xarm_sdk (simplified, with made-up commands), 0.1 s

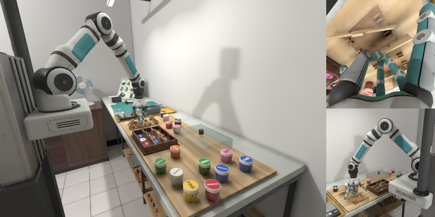R 496 276 918, 0 0 -100, 100 -2 0, 0, tips 0 -7 146, 107 -35 135, 6 7 147, -5 6 147, -102 -33 138. Base. Camera 138 -745 1264, 45 85 -25, 88 -48 -4
arm.set_servo_cartesian([496.3, 276.1, 917.8, -180.0, -0.2, 89.1])
arm.set_gripper_position(1)
arm.move_thumb(0.0, -7.3, 145.7)
arm.move_index(106.6, -34.9, 134.6)
arm.move_middle(6.0, 6.6, 147.1)
arm.move_ring(-5.2, 6.3, 146.9)
arm.move_little(-102.4, -33.3, 138.1)
base.move(0.0, 0.0, 0.0)

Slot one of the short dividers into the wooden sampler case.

arm.set_servo_cartesian([495.5, 275.9, 929.6, -180.0, -0.2, 89.1])
arm.set_gripper_position(74)
arm.move_thumb(0.0, 15.2, 129.1)
arm.move_index(100.6, -32.9, 139.6)
arm.move_middle(-8.0, -11.4, 131.4)
arm.move_ring(8.7, -12.4, 130.1)
arm.move_little(-101.4, -33.3, 139.1)
